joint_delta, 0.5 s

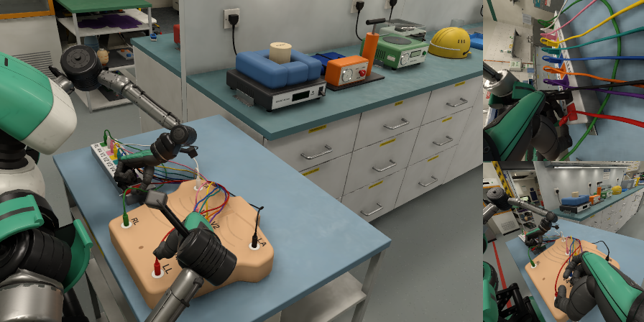R joints 146 116 -95 127 140 -88 11, 310 -287 996, -34 60 -72, 87 50 0, 6, tips 18 32 107, 18 62 108, 7 43 74, -10 41 66, -21 39 59. L joints 139 15 -122 96 154 -108 164, 354 47 876, -60 -28 -75, 42 -91 1, 5, tips 17 -32 106, 18 -61 107, 7 -44 74, -10 -40 66, -21 -39 60. Torso joints 113. Base. Camera 95 -792 1523, 51 68 -53, 82 -57 5

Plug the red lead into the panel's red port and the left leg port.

R500499500499500500500499t500500500i500500500m500500499r500500499l500500500 L498499499499498502500495t500496500i500504500m500500500r500500500l500500500 B500500500
